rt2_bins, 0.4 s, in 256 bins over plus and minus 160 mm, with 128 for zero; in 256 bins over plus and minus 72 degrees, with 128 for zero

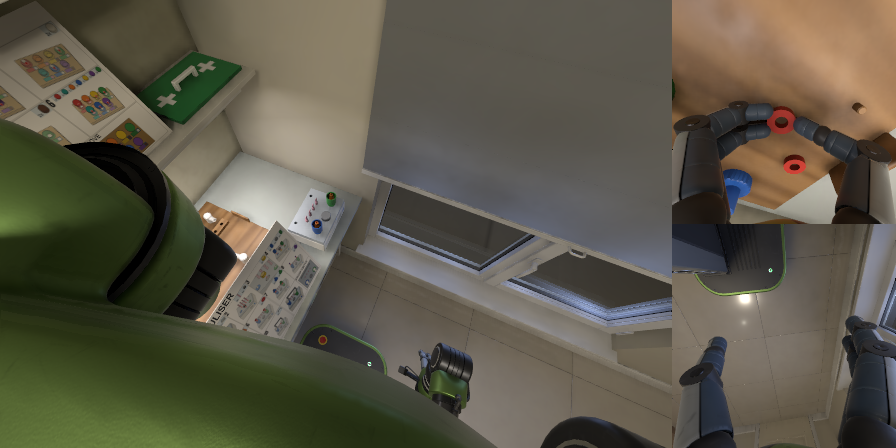R 151 -219 70, 11 0 -99, 99 0 11, 126, tips 0 -75 146, 12 74 147, -12 74 147. L 30 649 8, 0 0 -100, -87 -49 0, 20, tips 0 18 129, 12 -19 131, -12 -20 130. Base. Head 25 62. Camera 88 29 991, 43 20 -88, 42 -91 0

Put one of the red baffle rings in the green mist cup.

0 128 128 128 128 128 128 0 128 128 128 128 128 128 128 128 128 135 130 147 126 128 126 244 128 128 128 128 128 128 128 128 128 128 128 128 128 128
